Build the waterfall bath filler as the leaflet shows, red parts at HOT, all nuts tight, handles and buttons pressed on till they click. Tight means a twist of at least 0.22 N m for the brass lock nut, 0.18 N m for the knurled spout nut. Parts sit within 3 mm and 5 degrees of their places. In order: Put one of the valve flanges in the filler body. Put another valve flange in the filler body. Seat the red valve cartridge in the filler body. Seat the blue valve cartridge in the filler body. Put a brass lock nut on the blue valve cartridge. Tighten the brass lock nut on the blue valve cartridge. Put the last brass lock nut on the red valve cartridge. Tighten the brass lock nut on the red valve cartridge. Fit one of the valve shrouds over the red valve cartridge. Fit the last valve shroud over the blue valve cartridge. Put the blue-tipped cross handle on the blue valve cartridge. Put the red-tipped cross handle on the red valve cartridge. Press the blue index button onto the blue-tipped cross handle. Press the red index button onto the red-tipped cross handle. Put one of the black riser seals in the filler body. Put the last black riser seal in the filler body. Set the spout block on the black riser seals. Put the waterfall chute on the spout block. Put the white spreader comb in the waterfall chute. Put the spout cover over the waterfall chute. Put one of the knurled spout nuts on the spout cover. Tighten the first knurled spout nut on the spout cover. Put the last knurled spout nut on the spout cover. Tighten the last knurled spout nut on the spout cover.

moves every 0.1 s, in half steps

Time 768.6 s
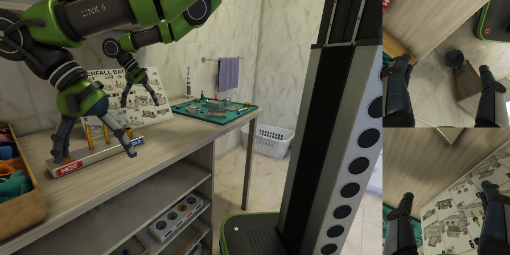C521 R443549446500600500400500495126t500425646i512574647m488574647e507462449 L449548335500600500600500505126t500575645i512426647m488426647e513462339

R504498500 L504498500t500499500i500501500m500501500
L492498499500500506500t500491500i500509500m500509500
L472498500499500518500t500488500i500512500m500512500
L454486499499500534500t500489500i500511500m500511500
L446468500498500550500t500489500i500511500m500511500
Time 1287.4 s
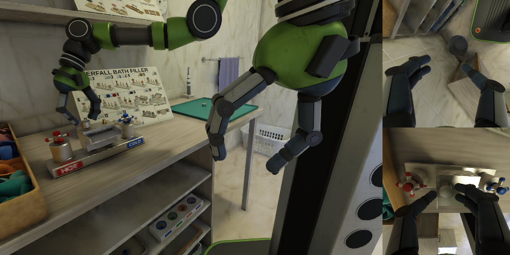C521 R417544384503600506545493589036t500472645i512525646m488526647e509478406 L518529298462593498593538505060t500539645i512462646m488462646e608464304

R500498498498350500500t500498500
R502498498496348500500
R504498498498348498500
R506496500498350498500
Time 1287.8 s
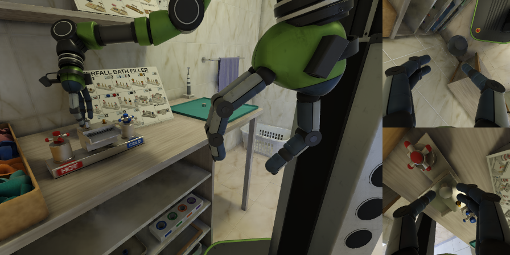C521 R416544384497600506464494593039t500471645i512527647m488528647e498472406 L518529298463593498593538505060t500539645i512462646m488462646e608464304

R506496500498350498500
R506496500500350500500
R508498501505350512500
R510498503508356527500
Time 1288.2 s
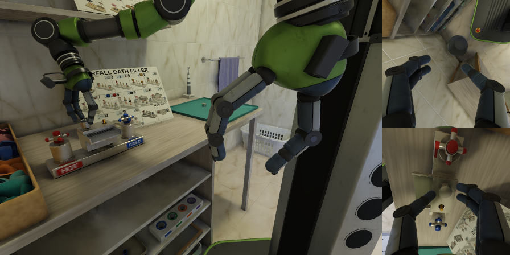C521 R416544384490599501407490536039t500471645i512527647m488528647e488466402 L518529298463593498593537505060t500539645i512462646m488462646e608464304

R512500503508374527500
R510498503507394517500
R506498502509408509500
R502498502510412501500
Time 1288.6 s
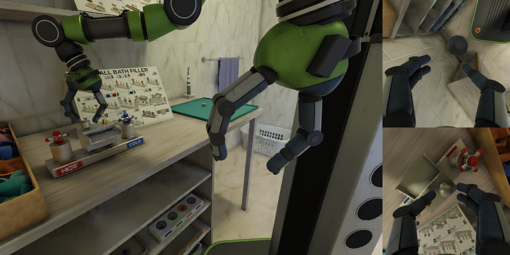C521 R417544384480598495405479477039t500471645i512527647m488528647e494470400 L518529298462593498593538505060t500539645i512462646m488462646e608464304

R496500502513398487500
R494498500516380473500
R496498500518366475500
R500496500513356483500
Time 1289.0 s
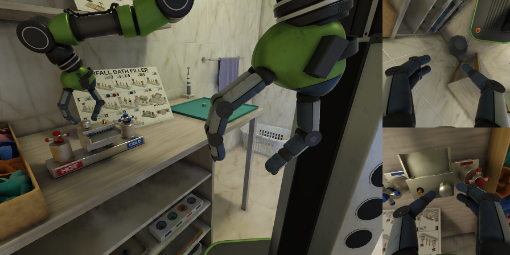C521 R416544384494600494438492422039t500471645i512527647m488528647e489465396 L517529298463593498593537505060t500539645i512462646m488462646e608464304

R502496502507352492500
R504496502504350498500
R504496504502350500500
R502498502502348502500
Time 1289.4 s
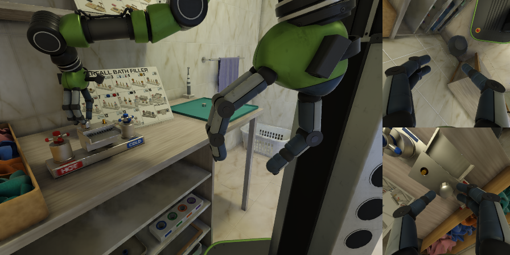C521 R416544384501600494515494401039t500471645i512527647m488528647e498471396 L518529298462593498593538505060t500539645i512462646m488462646e608464304

R500498502502348502500
R498500500502348502500
R500502500502350502500
R500504500500354504500
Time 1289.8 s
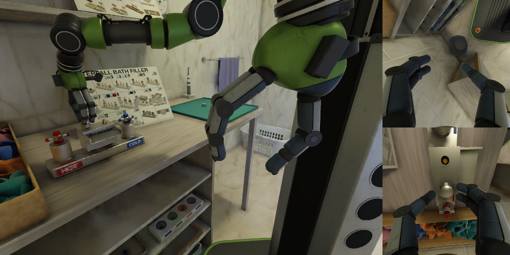C521 R416544384506600498584493446039t500471645i512527647m488528647e509477400 L518529298463593498593537505060t500539645i512462646m488462646e608464304

R500508500500374504500
R498510500498400506500
R498508500498436504500
hold
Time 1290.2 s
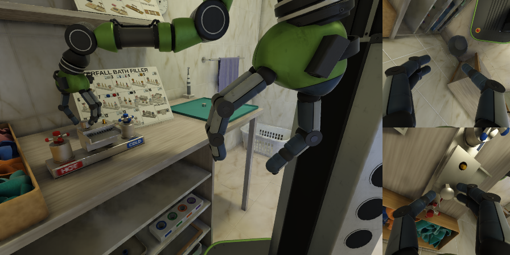C521 R416546384505600500600495496039t500471645i512527647m488528647e514479403 L518529298462593498593538505060t500539645i512462646m488462646e608464304

hold
R502500500
hold
hold
R502502500t500505500i500495500m500495500
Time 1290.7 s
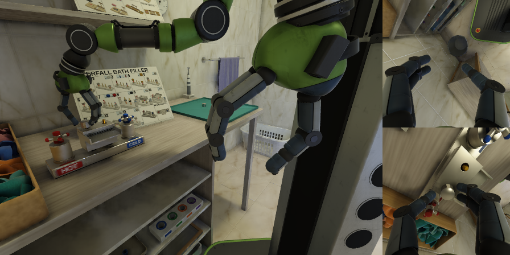C521 R416546384505600500600495499039t500471645i512527647m488528647e514479403 L518529298463593498593538505060t500539645i512462646m488462646e608464304

R502504500
R502504500t500505500i500495500m500495500
R502502500500502500500t500505500i500495500m500495500
Rt500505500i500495500m500495500
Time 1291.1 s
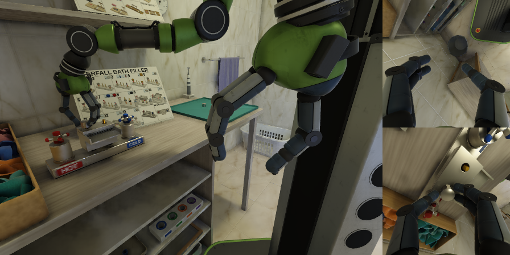C521 R416547384505600500600495499026t500478645i512521647m488521647e514479403 L518529298463593498593538505060t500539645i512462646m488462646e608464304

Rt500505500i500495500m500495500
R502498500500502500500t500505500i500495500m500494500
Rt500501500i500499500m500499500
R502498500500502500500t500510496i500492497m500491497
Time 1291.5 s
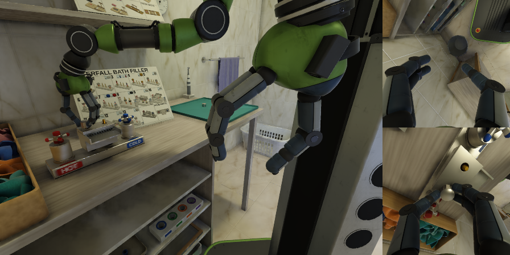C521 R416547384505600500600495498022t500480646i512519647m488519647e514479403 L518529298462593498593538505060t500539645i512462646m488462646e608464304

R502498500500506500500t500520490i500484493m500484493
R502498500500522500500t500527485i500478490m500478490
R502498500500544500500t500526487
R504496500500582500500i500480492m500478491
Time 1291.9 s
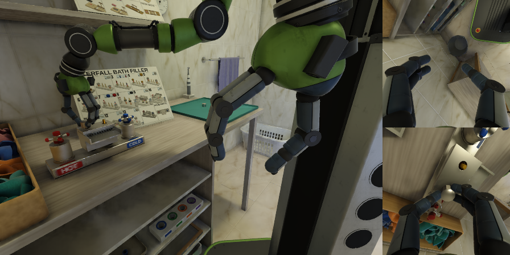C521 R416547384506600499598494483017t500483644i512517646m488518646e513479403 L518529298463593498593537505060t500539645i512462646m488462646e608464304

R506496500500614500500
R504496502502636502500
R504496500502648502500
R504496500504652502500
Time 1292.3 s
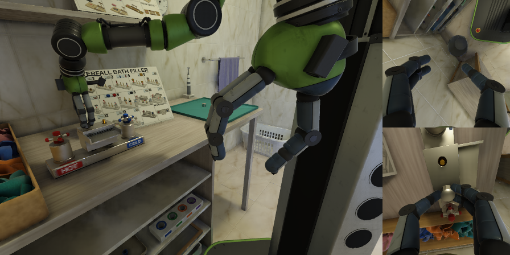C521 R416547385504600495562494422017t500483644i512517646m488518646e508476399 L518529298462593498593538505060t500539645i512462646m488462646e608464304

R504496500502652500500
R504496500502652500500
R504496498502652498500
R502496498502652498500
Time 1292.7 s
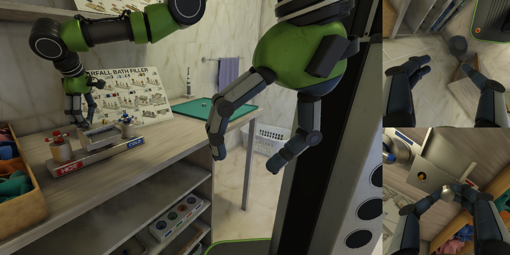C521 R417547385498600494483494402017t500483644i512516646m488517646e496470395 L518529298462593498593538505060t500539645i512462646m488462646e608464304

R502496498502652498500
R502496498502652498500
R502496498500652498500
R502496498500652498500
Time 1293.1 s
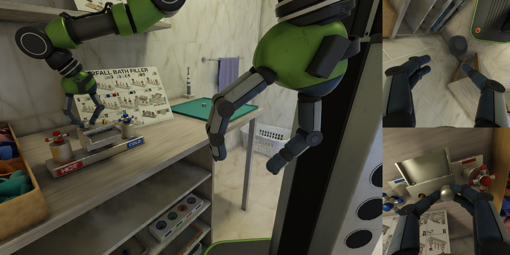C521 R417547384494600498416494446017t500483644i512516646m488517646e485462395 L518529298462593498593538505060t500539645i512462646m488462646e608464304

R500496498498652498500
R500496498498652498500
R500496500498652498500
R500496500496652500500
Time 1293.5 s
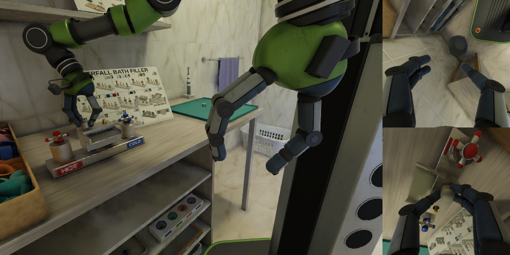C521 R417547384494600503404494526017t500483644i512516646m488517646e483461399 L518529298463593498593538505060t500539645i512462646m488462646e608464304

R498496500496654500500
R498496500496654500500
R498496500496654500500
R498496502498652500500
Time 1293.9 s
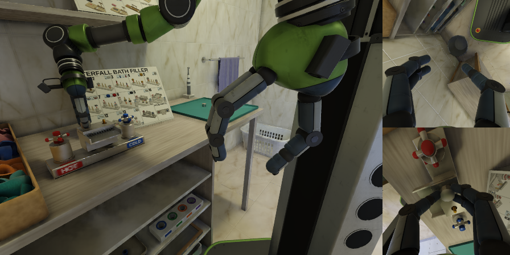C521 R416547383498600506455494589017t500483644i512516646m488517646e492468404 L518529298463593498593538505060t500539645i512462646m488462646e608464304

R500496502498652502500
R500496502498652502500
R500496502498654504500
R500496504498654504500
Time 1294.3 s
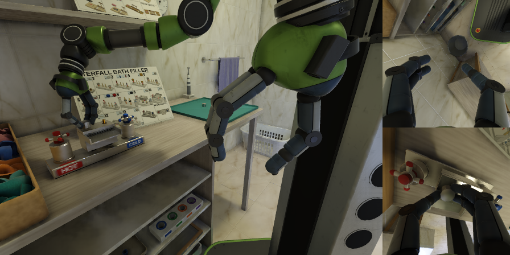C521 R416547383503600506537493593017t500483644i512516646m488517646e504475406 L518529298463593498593537505060t500539645i512462646m488462646e608464304

R502496504498650504500
R502496502498628504500
R502496502498602504500
R502496500500564504500
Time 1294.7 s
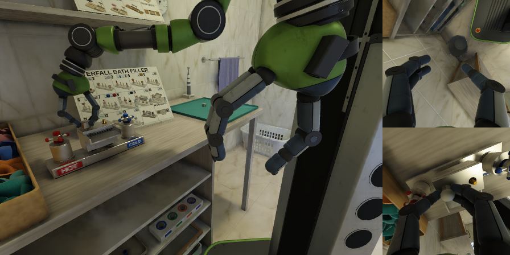C521 R416547384506600502587494549017t500483644i512516646m488517646e512479405 L518529298463593498593537505060t500539645i512462646m488462646e608464304

R502496500500534504500
hold
hold
hold
hold
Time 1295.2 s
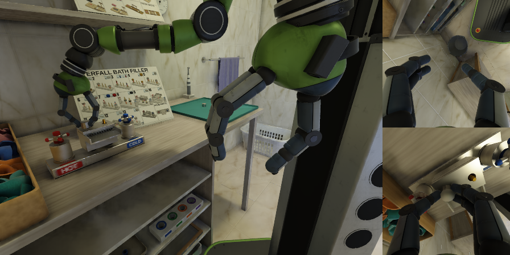C521 R416547384505600502591495540017t500483644i512516646m488517646e514479405 L518529298463593498593537505060t500539645i512462646m488462646e608464304

R502492500t500513495i500490497m500489496
R504488500500496500500t500499500i500499500m500499500
R504482498500476500500t500499500i500501500m500501500
R502476498500452500500t500498500i500502500m500503500
R504478498500414500500t500498499i500503499m500504499
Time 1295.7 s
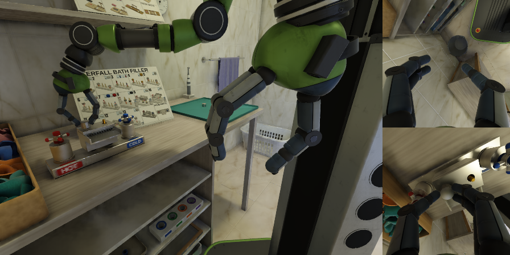C521 R416545384504600503587495550022t500480645i512519647m488519647e514479405 L518529298463593498593538505060t500539645i512462646m488462646e608464304

R504488498500384500500t500493500i500508500m500508500
R502496498500362500500t500493500
R502498498498354500500t500494501i500507500
R500498498498350500500
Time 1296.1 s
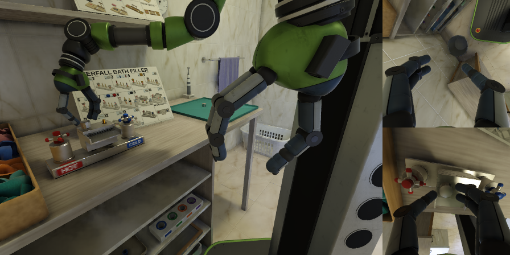C521 R416544384502600506536493593036t500473645i512526646m488526647e507476406 L518529298462593498593538505060t500539645i512462646m488462646e608464304

R502496498496348500500i500502500
R504496500496348500500m500501500
R506496500498348498500t500499500
R506498500498350498500
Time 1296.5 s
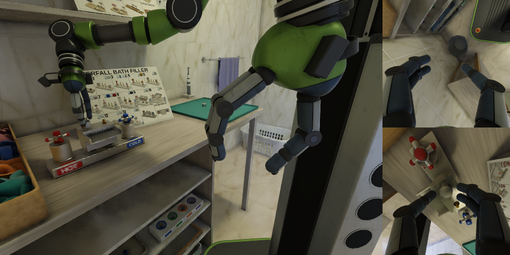C521 R416544384496600505455494589039t500472645i512528646m488527647e495470405 L518529298463593498593538505060t500539645i512462646m488462646e608464304

R506498500502350500500
R508498501505352512500
R510498503508356527500
R512498503506374525500
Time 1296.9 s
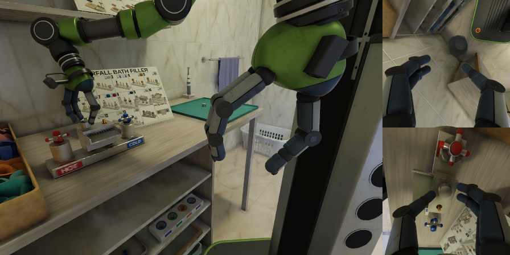C521 R416544384487599501405488527040t500471645i512528646m488528647e490467402 L517529298463593498593537505060t500539645i512462646m488462646e608464304

R510498503507394517500
R504496502510408507500
R500498502510412501500
R498500502513398487500
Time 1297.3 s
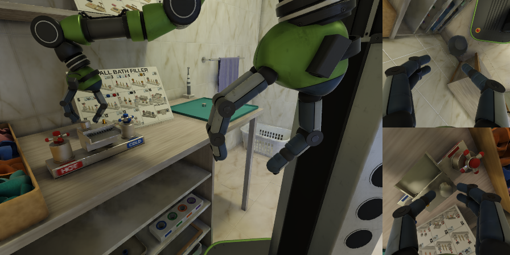C521 R417544384481598495406480471040t500471645i512528646m488528647e494469400 L518529298462593498593538505060t500539645i512462646m488462646e608464304

R496500500516380475500
R496496500516364475500
R500496500511356485500
R502496502507352492500
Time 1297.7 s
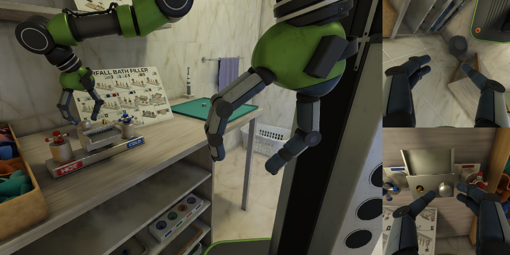C521 R416544384496600494446493416040t500471645i512528646m488528647e490466395 L517529298463593498593537505060t500539645i512462646m488462646e608464304

R504498502504350498500
R502498504504350500500
R502498502502348502500
R500498502502348502500
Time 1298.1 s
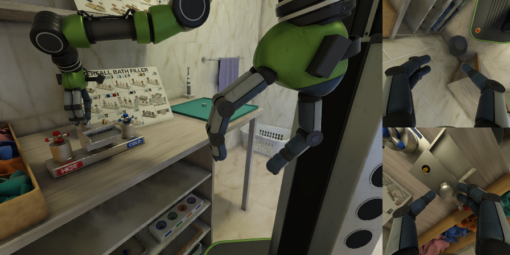C521 R416544384502600494526494404040t500471645i512528646m488528647e501472396 L518529298462593498593538505060t500539645i512462646m488462646e608464304

R500498500502348502500
R500502500500350502500
R500504500500354504500
R500508500498374504500
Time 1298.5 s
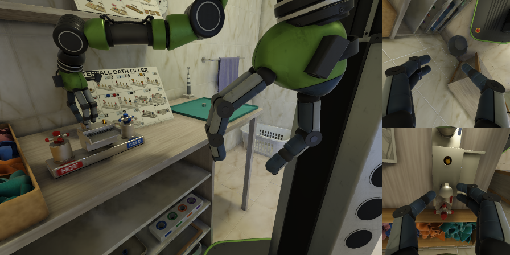C521 R416544384507600498589493455040t500471645i512528646m488528647e511478401 L518529298463593498593537505060t500539645i512462646m488462646e608464304

R498510500498400506500
R498508500498436504500
hold
hold
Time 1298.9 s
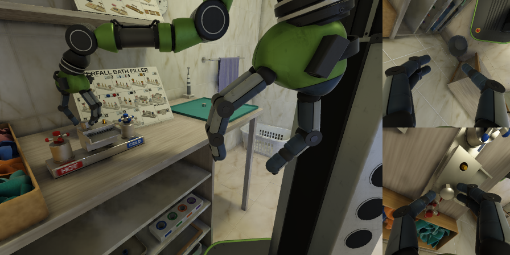C521 R416546384506600500600494496040t500471645i512528646m488528647e514479403 L518529298462593498593538505060t500539645i512462646m488462646e608464304

hold
hold
hold
R504502500t500505500i500495500m500495500
R504504500
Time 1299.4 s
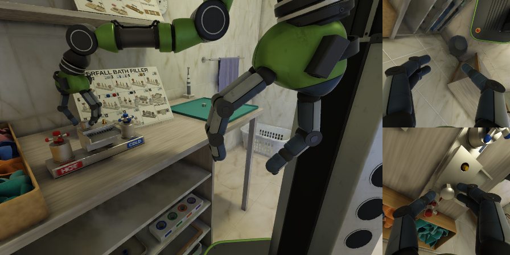C521 R416546384505600500600495499038t500472645i512527646m488527647e514479403 L518529298463593498593538505060t500539645i512462646m488462646e608464304

Rm500495500
R502502500500502500500t500504500i500496500m500495500
Rt500504500i500496500m500495500
Rt500504500i500496500m500495500
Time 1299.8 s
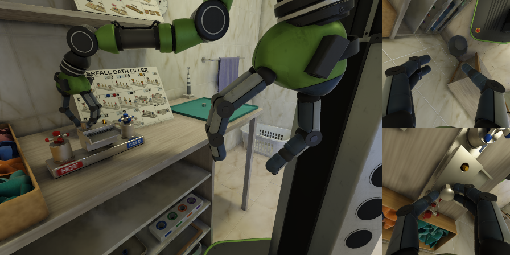C521 R416547384505600500600495498026t500478645i512521646m488521647e514479403 L518529298463593498593538505060t500539645i512462646m488462646e608464304

R502498500500502500500t500504500i500496500m500495500
Rt500504500i500496500m500499500
R502498500500502500500t500499500i500495500
R502500500500506500500t500509497i500493498m500491497
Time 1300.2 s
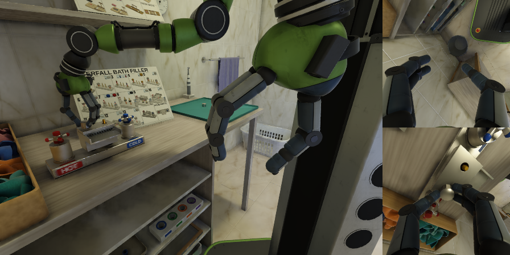C521 R416547384505600500600495497022t500480646i512519647m488519647e514479403 L518529298463593498593538505060t500539645i512462646m488462646e608464304

R502500500500522500500t500519491i500486494m500483493
R502498502500546500500t500520491i500486494m500483493
R502498502500582500500t500520492m500484494
R504498502500614500500t500520492i500486495m500483494
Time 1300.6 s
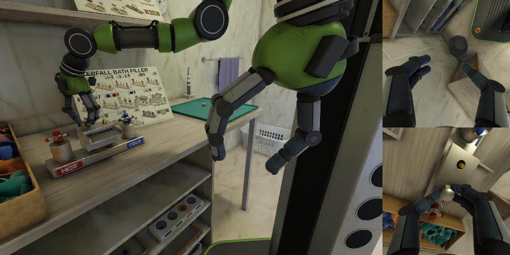C521 R416547384506600498597494476018t500482644i512517646m488517646e513479402 L518529298463593498593537505060t500539645i512462646m488462646e608464304

R504498502502636500500
R504498502502646502500t500522490i500484494m500481493
R504498500504650500500t500525488i500482492m500479491
R504498500504652500500t500526487i500481492m500478491
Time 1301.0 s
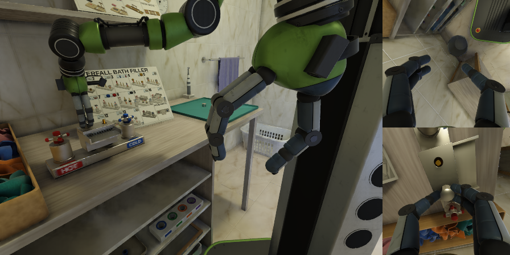C521 R416547384503600494554494416017t500482644i512516646m488517646e505475398 L518529298462593498593538505060t500539645i512462646m488462646e608464304

R504496500502652500500
R504496500502652500500
R504496500502652498500
R504496498502652496500
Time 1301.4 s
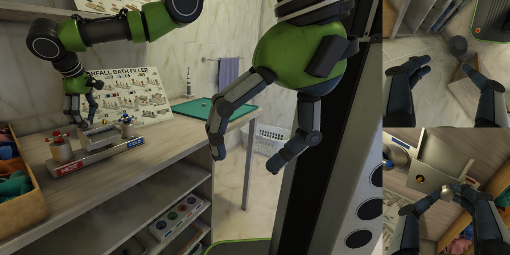C521 R417547384497600494473494404017t500482644i512516646m488517646e493468395 L518529298462593498593538505060t500539645i512462646m488462646e608464304

R504496498500652496500
R502496498500652498500
R502496498500652498500
R502496498498652498500
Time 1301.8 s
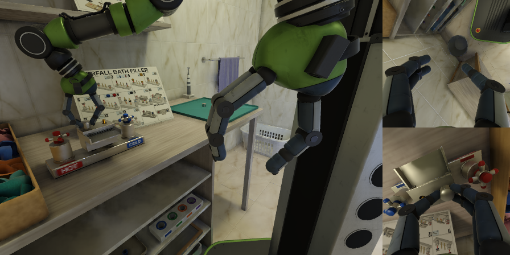C521 R417547384494600498411494456017t500482644i512516646m488516646e483461396 L518529298462593498593538505060t500539645i512462646m488462646e608464304

R502496498498652498500
R502496498496652498500
R500496498496652500500
R500496498496652500500
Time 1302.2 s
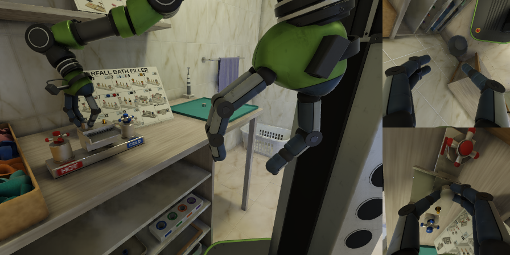C521 R417547384495600503407494536017t500482644i512516646m488517646e484462401 L518529298463593498593538505060t500539645i512462646m488462646e608464304

R500496500496652500500
R500496500496652500500
R500496500496654500500
R500496500498654502500
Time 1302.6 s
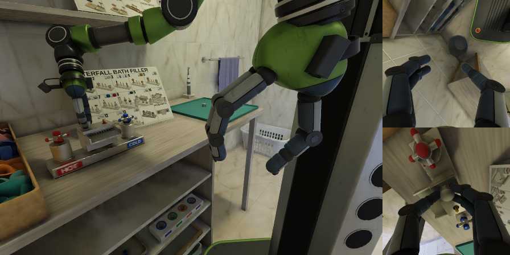C521 R416547383499600506465493593017t500482644i512516646m488516646e495470405 L518529298463593498593537505060t500539645i512462646m488462646e608464304

R500496500498654502500
R500496502498652504500
R500496502498652504500
R500496502498648504500
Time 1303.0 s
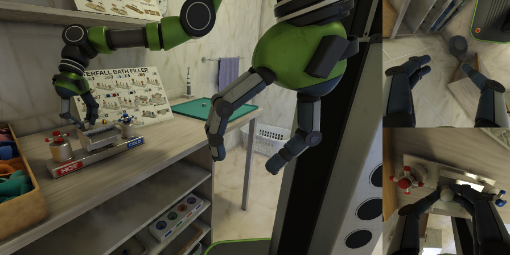C521 R416547384504600506546493588017t500482644i512516646m488516646e507477406 L518529298463593498593537505060t500539645i512462646m488462646e608464304

R500496502498628506500
R500496500498602506500
R502496500500564506500
R502496500500534504500
